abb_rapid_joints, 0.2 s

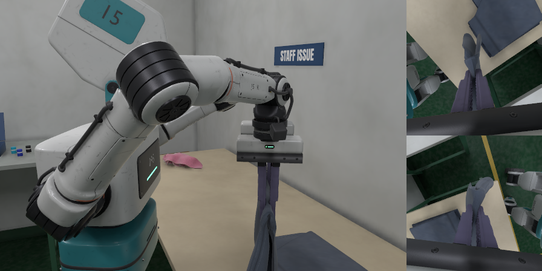R joints 139 21 -119 95 135 -81 -28, 418 -89 1126, 0 0 -100, -100 6 0, 8. L joints 117 24 -91 92 116 -99 -24, 428 78 1127, 0 0 -100, 100 -6 0, 7. Torso joints 374. Base. Camera 348 -762 1441, -9 97 -21, 100 9 -2
T_ROB_R: MoveAbsJ [139.3,21.0,-119.4,95.4,134.8,-81.3,-27.8], vmax, fine, tool0;
T_ROB_R: g_MoveTo 8.2;
T_ROB_L: MoveAbsJ [117.4,23.9,-91.4,91.8,115.7,-98.9,-23.6], vmax, fine, tool0;
T_ROB_L: g_MoveTo 7.4;
Set_torso [373.7];
Set_base [0.0,0.0,0.0];

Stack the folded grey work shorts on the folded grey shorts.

T_ROB_R: MoveAbsJ [139.4,21.1,-119.3,95.5,134.9,-81.6,-27.9], vmax, fine, tool0;
T_ROB_R: g_MoveTo 6.2;
T_ROB_L: MoveAbsJ [117.5,23.9,-91.3,91.9,115.7,-98.9,-23.4], vmax, fine, tool0;
T_ROB_L: g_MoveTo 5.9;
Set_base [0.8,0.0,0.5];
